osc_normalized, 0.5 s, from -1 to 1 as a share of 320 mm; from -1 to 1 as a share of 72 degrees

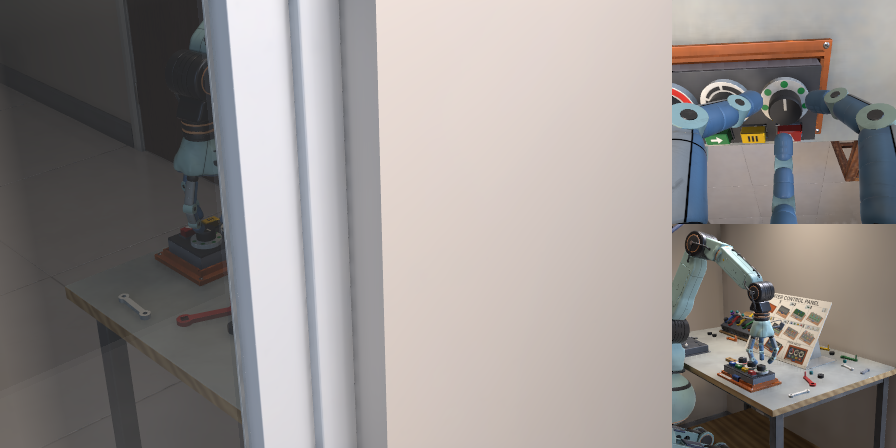R 136 -414 93, -1 -2 -100, -54 -84 2, 41, tips 0 -29 147, 25 14 146, -25 14 147. Base. Camera 1582 -1351 905, -69 58 -44, 66 75 -4

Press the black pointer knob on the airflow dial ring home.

[0.076, -0.008, -0.056, 0.004, -0.004, 0.000, 0.42, 0.000, 0.000, 0.000, 0.000, 0.000, 0.000, 0.000, 0.000, 0.000, 0.000, 0.000, 0.000]
